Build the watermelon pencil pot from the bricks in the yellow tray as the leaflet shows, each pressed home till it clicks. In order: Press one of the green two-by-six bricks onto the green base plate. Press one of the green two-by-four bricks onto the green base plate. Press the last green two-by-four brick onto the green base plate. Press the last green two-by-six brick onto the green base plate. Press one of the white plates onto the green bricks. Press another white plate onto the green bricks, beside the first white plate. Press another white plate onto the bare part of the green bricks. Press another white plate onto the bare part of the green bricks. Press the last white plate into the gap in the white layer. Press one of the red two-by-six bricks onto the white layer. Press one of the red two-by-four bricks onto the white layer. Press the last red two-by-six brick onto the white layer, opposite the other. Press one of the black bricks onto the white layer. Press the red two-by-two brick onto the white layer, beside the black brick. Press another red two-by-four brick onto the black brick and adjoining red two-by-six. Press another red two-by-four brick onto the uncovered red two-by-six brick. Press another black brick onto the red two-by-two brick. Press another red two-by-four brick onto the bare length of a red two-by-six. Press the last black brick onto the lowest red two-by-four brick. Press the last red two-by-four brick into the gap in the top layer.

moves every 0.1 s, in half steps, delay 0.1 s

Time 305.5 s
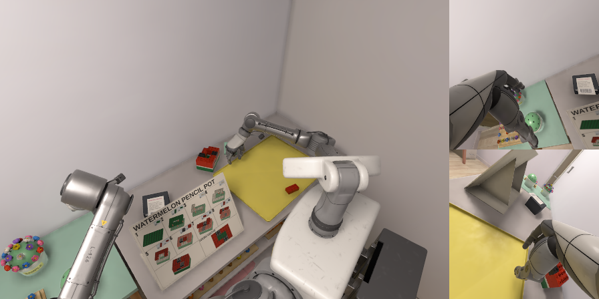C543 R514753500499600501419500442028t514520634i516581636m507547580r489543571e608704473 L404668363500600500579500438104t509510633i525388635m506387635r489387631e422662269

R569504470500462498500
R571504472500462498500
R571504472498460498500
R571504472498462498500
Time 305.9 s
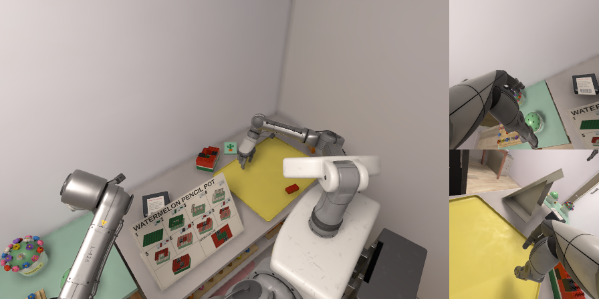C543 R529754494499600501439500421028t514520634i516581636m507547580r489543571e616702471 L404668363500600500579500438104t509510633i525388635m506387635r489387631e422662269

R569506470498462498500
R569504472498462498500
R569504472500460500500
R571504472500460500500
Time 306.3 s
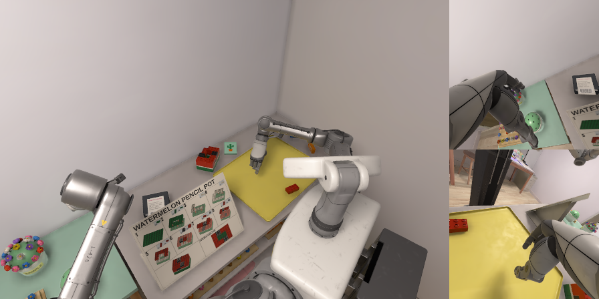C543 R544756488499600500464500407028t514520634i516581636m507547580r489543571e624699470 L404668363500600500579500438104t509510633i525388635m506387635r489387631e422662269

R569504470500462498500
R569504470498462498500
R569504472498462498500
R571506472500462498500
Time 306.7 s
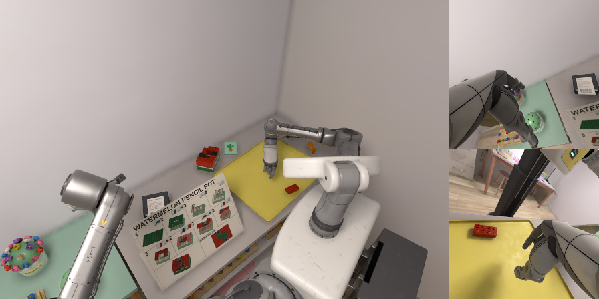C543 R559757482499600500493500400028t514520634i516581636m507547580r489543571e632694468 L404668363500600500579500438104t509510633i525388635m506387635r489387631e422662269

R571506472500460498500
R571504470498460498500e532470491
R569504470500462498500
R565510472500464498500
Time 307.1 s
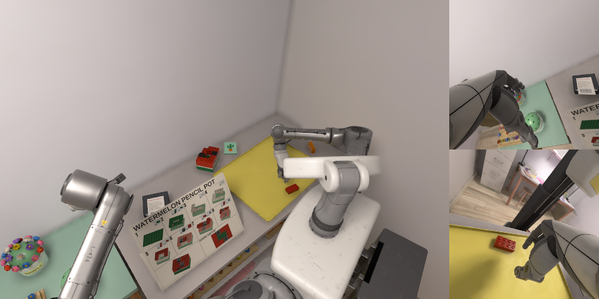C543 R574759476499600500522500403028t514520634i516581636m507547580r489543571e640688465 L404668363500600500579500438104t509510633i525388635m506387635r489387631e422662269

R559518475500468500500
R540526483500478500500
R520526491500488498500
R506516494
